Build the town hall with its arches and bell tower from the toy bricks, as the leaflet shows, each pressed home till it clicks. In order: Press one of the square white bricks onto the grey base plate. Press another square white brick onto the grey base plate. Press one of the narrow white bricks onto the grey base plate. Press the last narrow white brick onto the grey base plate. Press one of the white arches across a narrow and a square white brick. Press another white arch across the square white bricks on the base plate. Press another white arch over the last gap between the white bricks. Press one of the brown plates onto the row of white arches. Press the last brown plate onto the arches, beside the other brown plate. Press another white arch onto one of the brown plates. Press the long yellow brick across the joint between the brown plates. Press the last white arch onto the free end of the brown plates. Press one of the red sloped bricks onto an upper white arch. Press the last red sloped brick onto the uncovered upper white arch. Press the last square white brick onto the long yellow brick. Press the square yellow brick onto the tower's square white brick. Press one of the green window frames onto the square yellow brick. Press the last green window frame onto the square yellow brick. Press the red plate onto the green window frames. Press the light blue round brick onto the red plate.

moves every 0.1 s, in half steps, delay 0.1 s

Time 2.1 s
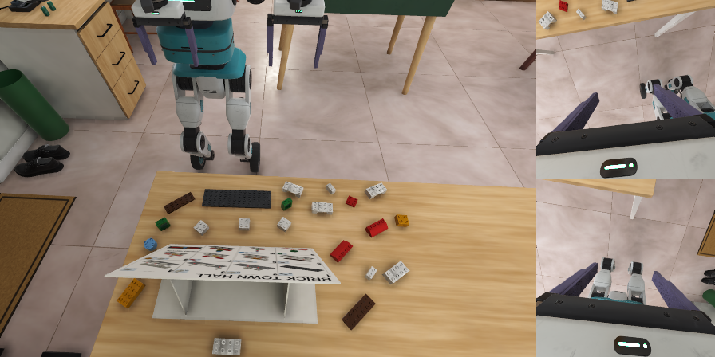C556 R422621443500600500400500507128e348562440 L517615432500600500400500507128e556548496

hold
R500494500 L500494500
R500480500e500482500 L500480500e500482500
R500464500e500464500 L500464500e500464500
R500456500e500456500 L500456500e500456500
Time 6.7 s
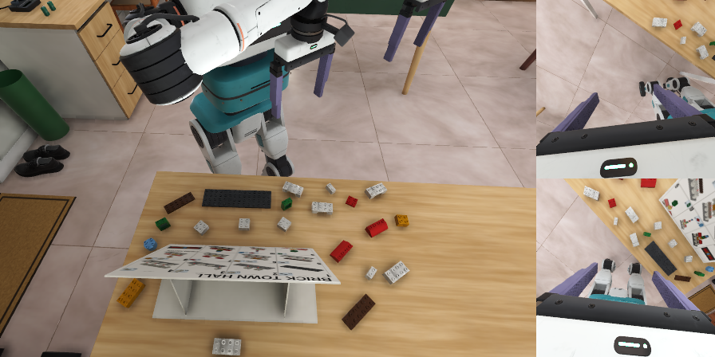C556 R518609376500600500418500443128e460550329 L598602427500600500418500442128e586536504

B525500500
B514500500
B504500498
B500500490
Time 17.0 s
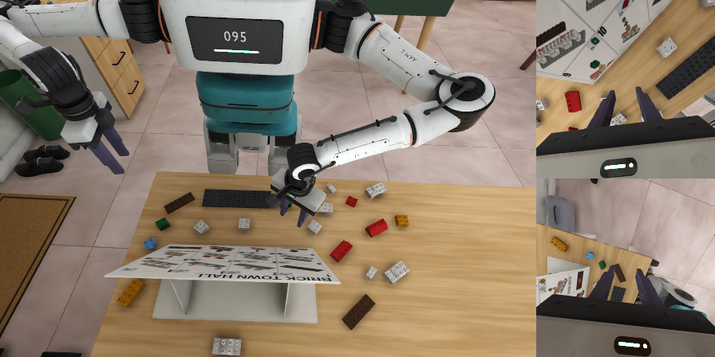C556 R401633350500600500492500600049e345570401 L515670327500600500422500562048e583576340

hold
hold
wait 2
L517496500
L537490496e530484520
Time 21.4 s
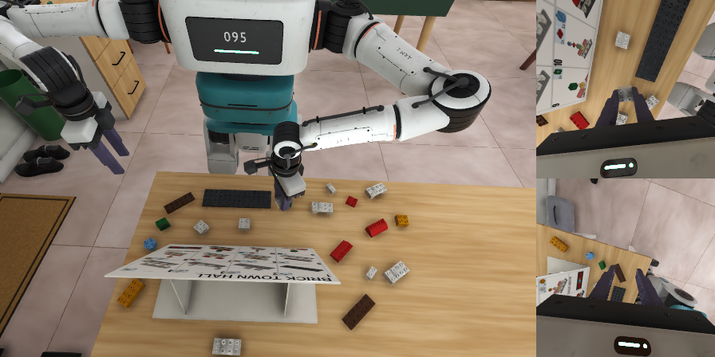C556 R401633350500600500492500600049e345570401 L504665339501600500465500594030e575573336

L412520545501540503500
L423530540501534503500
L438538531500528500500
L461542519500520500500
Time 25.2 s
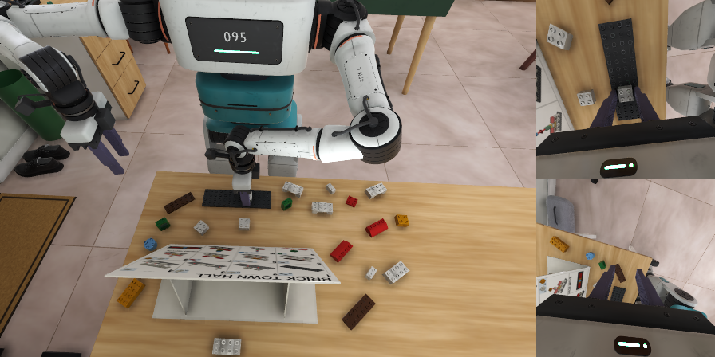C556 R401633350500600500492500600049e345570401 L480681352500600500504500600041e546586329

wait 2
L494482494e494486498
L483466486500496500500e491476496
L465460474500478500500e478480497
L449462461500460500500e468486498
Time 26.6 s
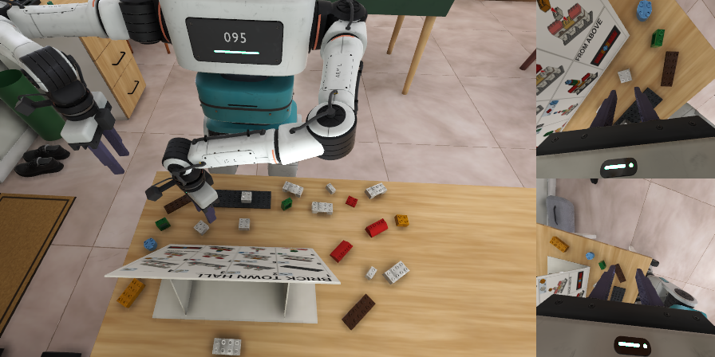C556 R401633350500600500492500600049e345570401 L450668329501600501427500568041e523584331

L485516487
L496504495
hold
hold
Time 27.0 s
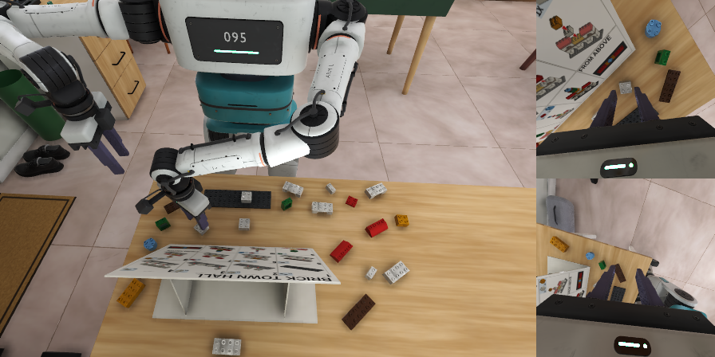C556 R401633350500600500492500600049e345570401 L446671326501600500421500561041e518585332

hold
L500516500500498500507
L498534499
L498544499
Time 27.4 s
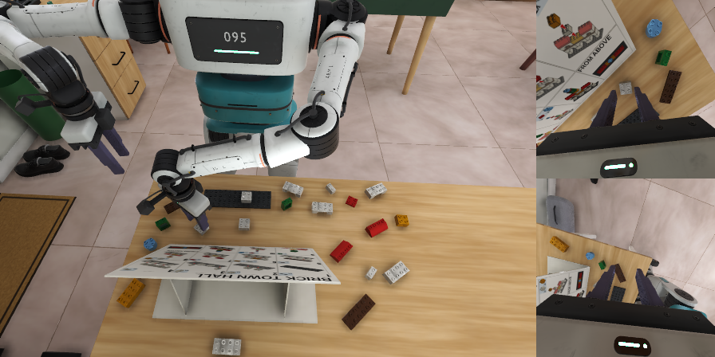C556 R401633350500600500492500600049e345570401 L446673326500600500420500561041e518586332

L500544500
L502536501
L500524500
L500512500
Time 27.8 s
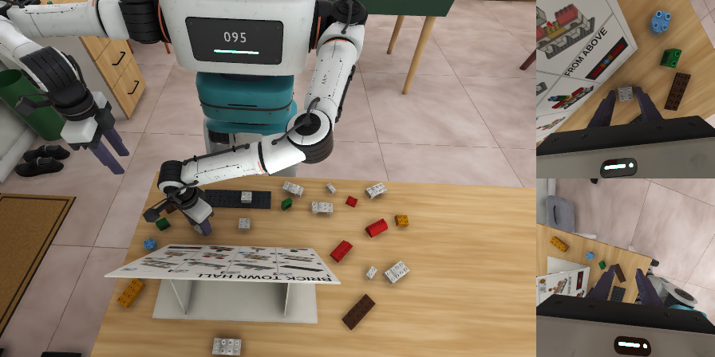C556 R401633350500600500492500600049e345570401 L446682326500600500421500561048e517591334

hold
hold
L500500500500500500460
L500500500500500500460
L500500500500500500460
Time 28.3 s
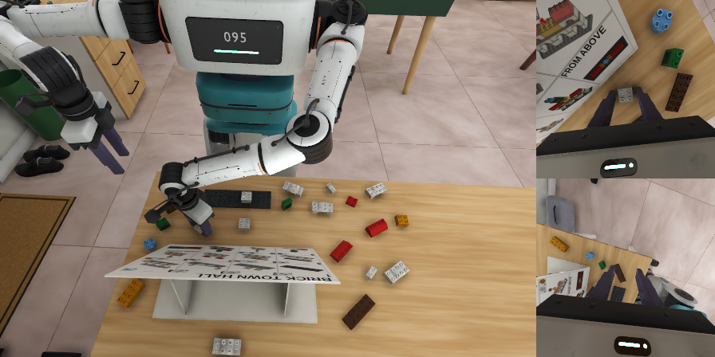C556 R401633350500600500492500600049e345570401 L446683326500600500421500561048e517592334

L500500500500500500460
L500500500500500500490
L500500500500500500490
L500500500500500500490
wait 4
L506482506
L512464515500504500500
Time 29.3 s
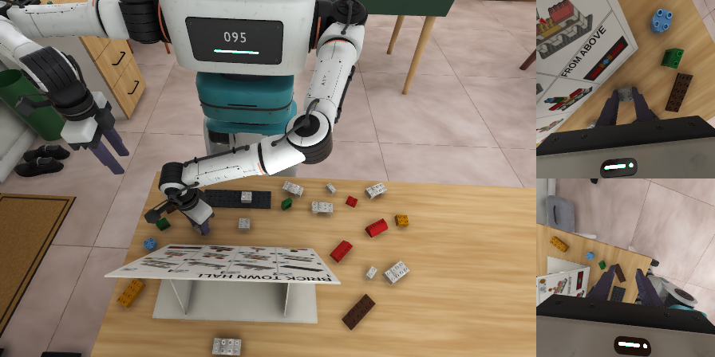C556 R401633350500600500492500600049e345570401 L446683326500600500421500561030e517592334

L520462528500522500500e526472486
L527472542500542500500e526470486
L531480550501554498500
L535486552501562498500
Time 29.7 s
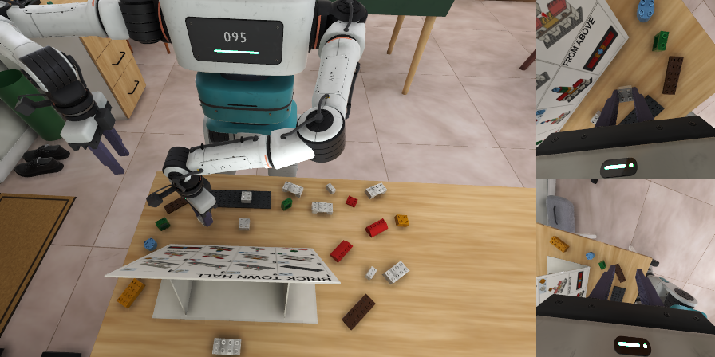C556 R401633350500600500492500600049e345570401 L450676332500600499432500573030e522587331

L536492553501564498500
L535496552503564499500
L534502549503558499500
L531506547500552500500e511492498
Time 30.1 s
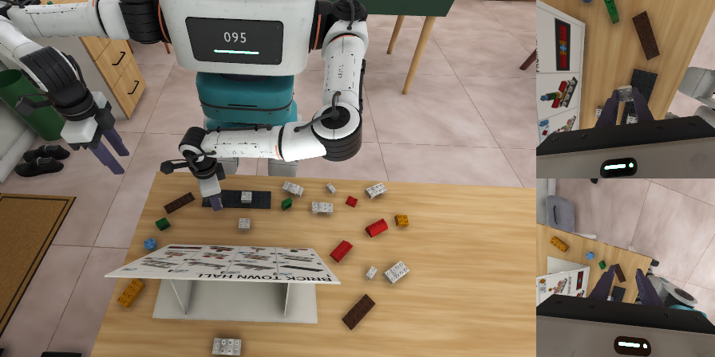C556 R401633350500600500492500600049e345570401 L458673343500600500474500597030e528584330

L523516537500536500500e506496499
L517524526501520498500
L510522514501510498500
L502514504
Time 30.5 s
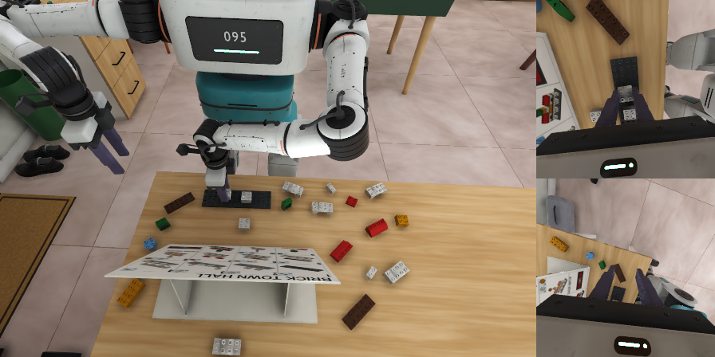C556 R401633350500600500492500600049e345570401 L463677352500600500503500600030e530584329

L500512500
L500508500
L500504500
hold
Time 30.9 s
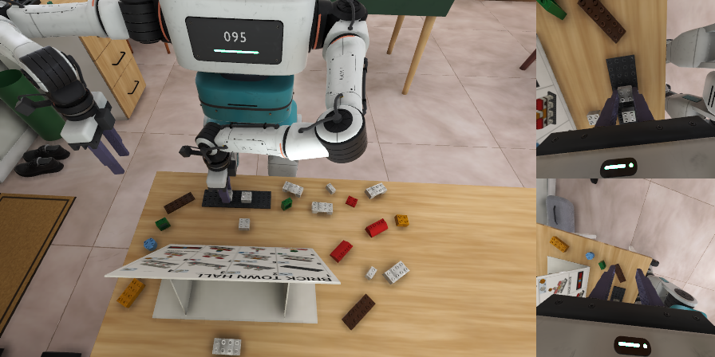C556 R401633350500600500492500600049e345570401 L464679352501600500504500600030e530586330

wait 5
L498500499
L498502499
L498504499
L500506500
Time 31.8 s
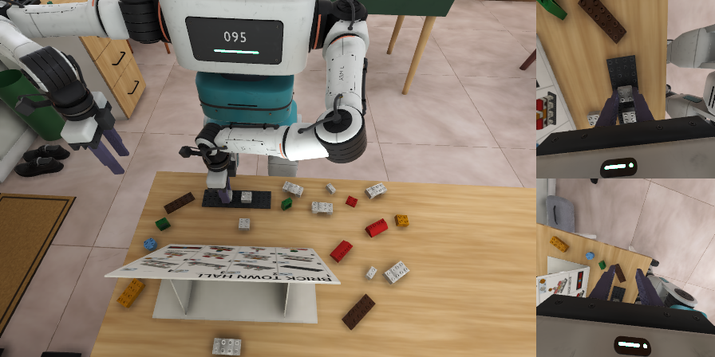C556 R401633350500600500492500600049e345570401 L464680352500600500504500600030e530586330

L500508500
L500510500
L500514500
L500518500
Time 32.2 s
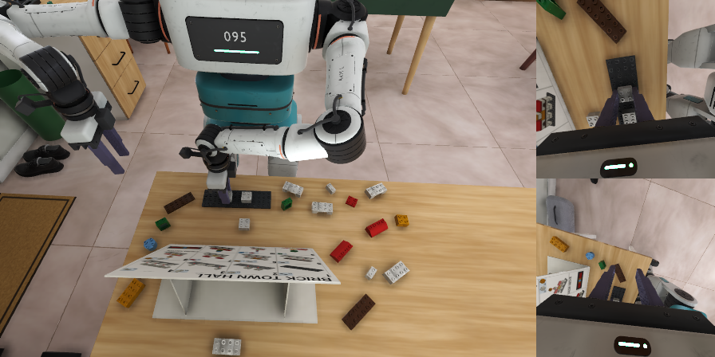C556 R401633350500600500492500600049e345570401 L463681352501600500504500600030e530586330

L500514500
hold
L500508500
L500502500
hold
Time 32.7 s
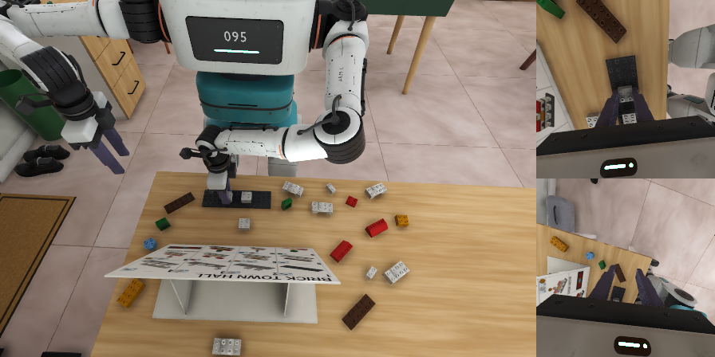C556 R401633350500600500492500600049e345570401 L463681352501600500504500600030e530587330

hold
hold
L500502500500500500511
hold
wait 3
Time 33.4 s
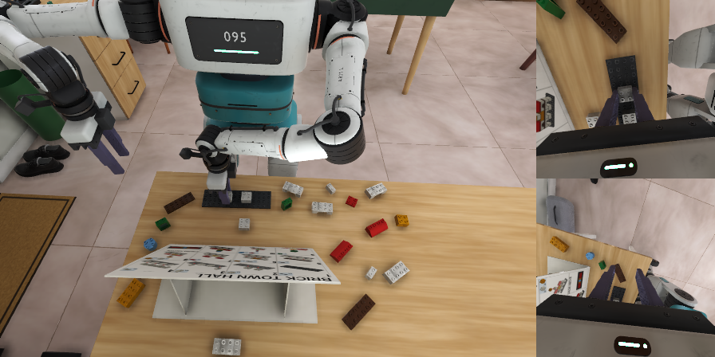C556 R401633350500600500492500600049e345570401 L463681352500600500504500600038e530587330

hold
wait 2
L507480500
L519462501500496500500
L540458501500480500500
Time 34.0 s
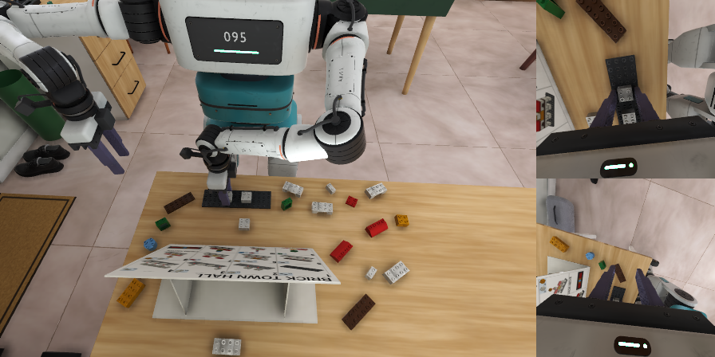C556 R401633350500600500492500600049e345570401 L464680352501600500504500600041e530586330

L564464502499460497500
L581470501501446496500e570478496
L590478503502440494500e579480500
L589482504503438495500e585486506
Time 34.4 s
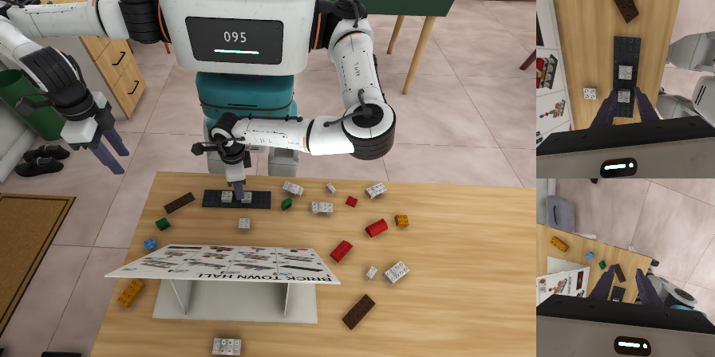C556 R401633350500600500492500600049e345570401 L477671352502600500477501597041e543581328

L586486505503436495500e586490512
L584488504503436495500
L582488504503436495500
L578490506505436496500
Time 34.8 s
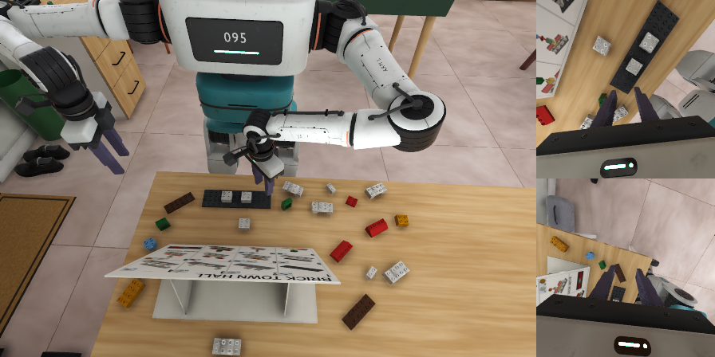C556 R401633350500600500492500600049e345570401 L496668353504600503434500575041e563578331

L578494506505438496500
L579496508505438496500
L580496510504436498500e590490560
L580496510504436498500
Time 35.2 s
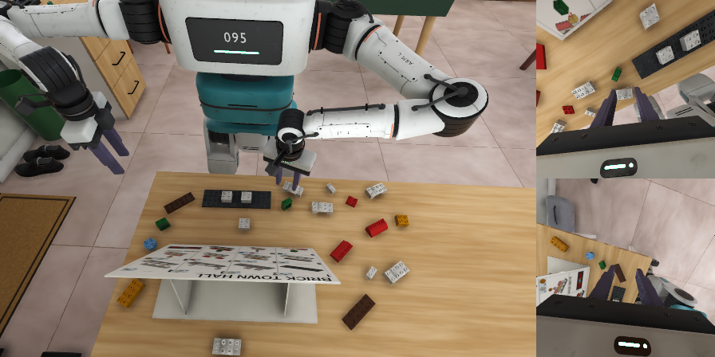C556 R401633350501600500492500600049e345570401 L514666354503600508406500535041e584578341

L581498511506438499500
L585500514506438499500
L585502514506438499500
L582506514504442501500
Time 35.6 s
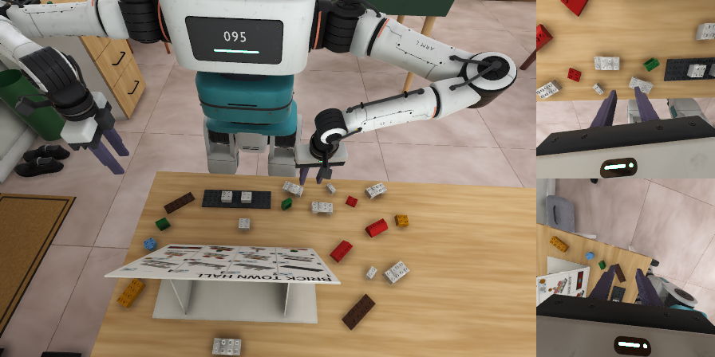C556 R401633350500600500492500600049e345570401 L532666357498599512401499487041e604577360

L575510514504450501500
L555520511503466499500
L535526505501482498500
L518518502
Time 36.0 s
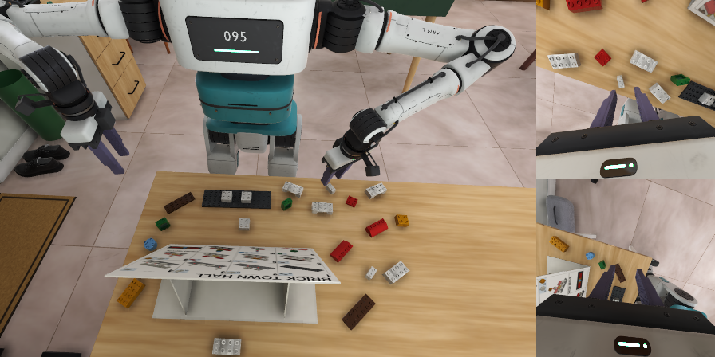C556 R401633350500600500492500600049e345570401 L548668360492599513413499451041e616577384

hold
L501500498500500500500
hold
L500500500
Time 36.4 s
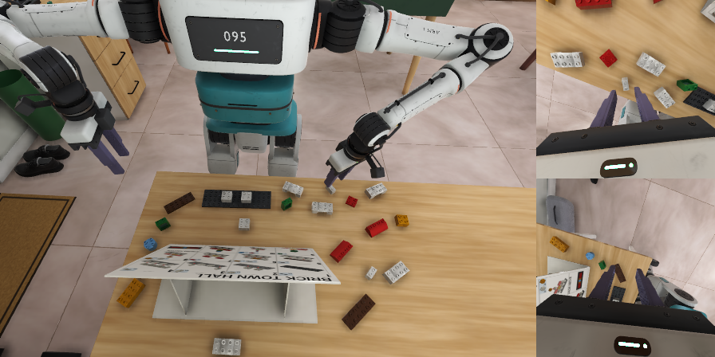C556 R401633350500600500492500600049e345570401 L550670360492599513414500449041e616577386

hold
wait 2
L498516499500500500491
L499532497
L501542498
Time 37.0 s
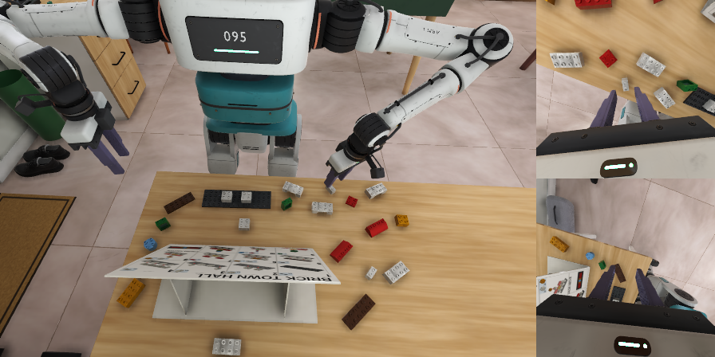C556 R401633350500600500492500600049e345570401 L550672360492599513414500449041e616577385

L500544500
L499536502
L500524500
L500512500
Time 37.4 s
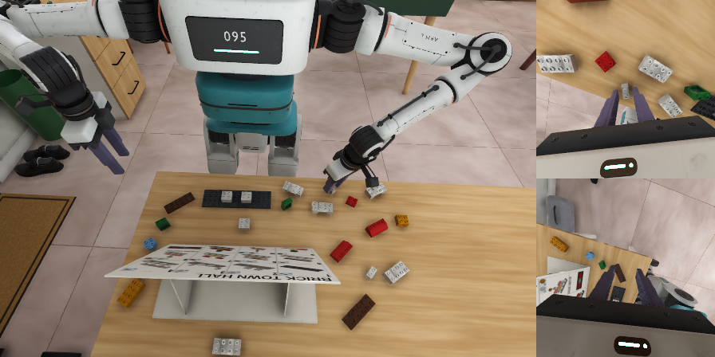C556 R401633350500600500492500600049e345570401 L550681360492599514414500449032e615579381

hold
hold
hold
L500500500500500500468
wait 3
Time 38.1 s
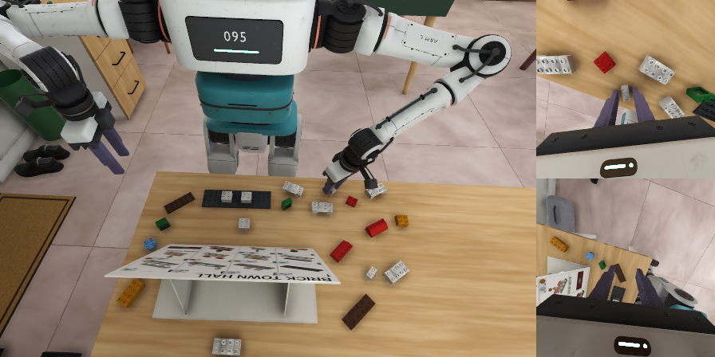C556 R401633350500600500492500600049e345570401 L550682360492599513414500449032e615580380

hold
hold
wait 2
L491482499
L479466495
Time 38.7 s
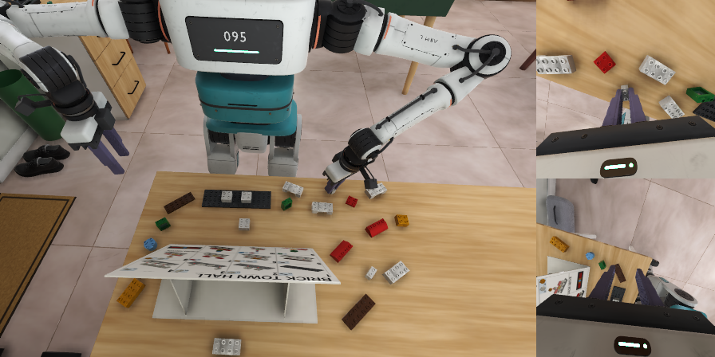C556 R401633350500600500492500600049e345570401 L550682360492599513414500449014e615580380

L461458493500508500500e486492464
L441458491500514500500
L424458488500520500500
L415462486500524500500
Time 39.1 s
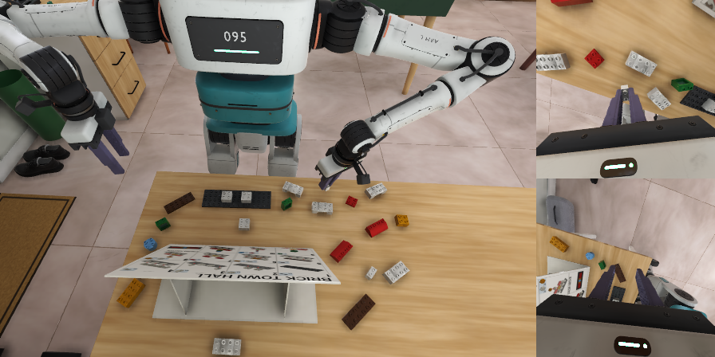C556 R401633350500600500492500600049e345570401 L541674359493599513411500454014e612578373

L408466486500528500500e429490394
L406468485502528501500
L406472485502528501500
L405480487501528503500
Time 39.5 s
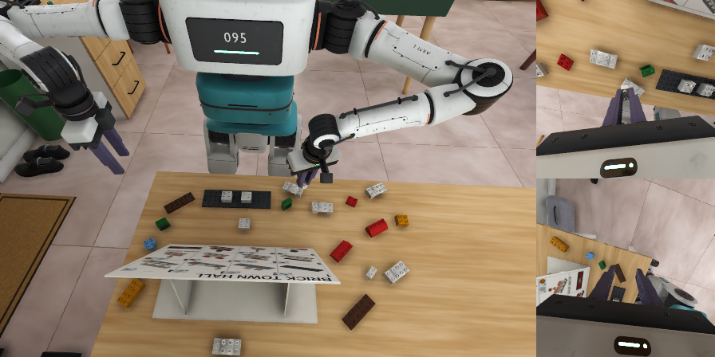C556 R401633350500600500492500600049e345570401 L522666355496599515404501472014e596577350

L405496484499528502500
L409514485500526500500
L426536489500522500500
L450554493499518502500e440530479
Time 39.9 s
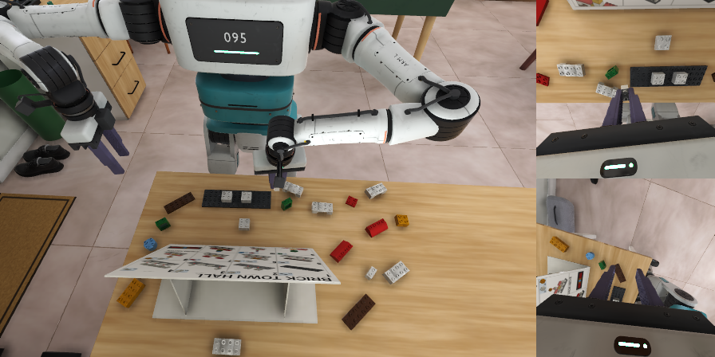C556 R401633350500600500492500600049e345570400 L501665352500599516400501493014e573579335

L473556497498512503500e465526491
L489546498499506502500
L498532499
L500518500
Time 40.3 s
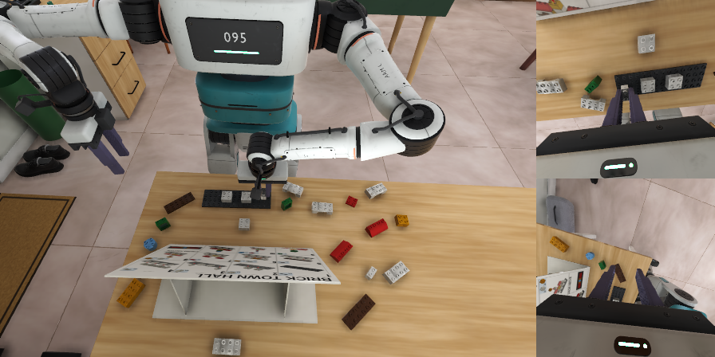C556 R401633350500600500492500600049e345570401 L493676351501599516400501503014e563585332

L501510498
L501508498
hold
hold
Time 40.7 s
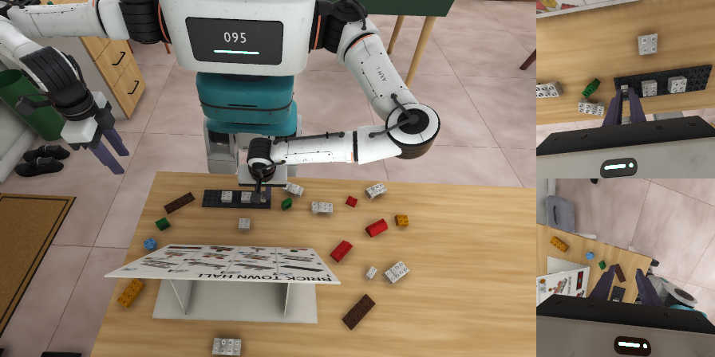C556 R401633350500600500492500600049e345570401 L493679351501599516400500503014e563586332

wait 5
L499502502
hold
L500504500
L500506500
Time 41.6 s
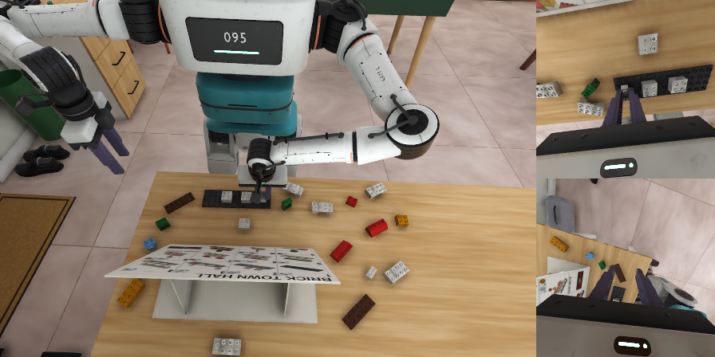C556 R401633350500600500492500600049e345570401 L493679351501599516400500503014e563587332

L500508500
L500510500500502500500
L502512501
L502510501
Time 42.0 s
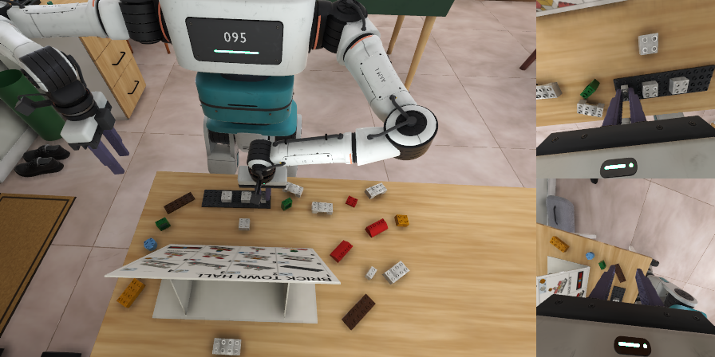C556 R401633350500600500492500600049e345570401 L493681351501599516400500504014e563587332

hold
hold
L500506500
L500502500
hold
hold
L500502500500500500511
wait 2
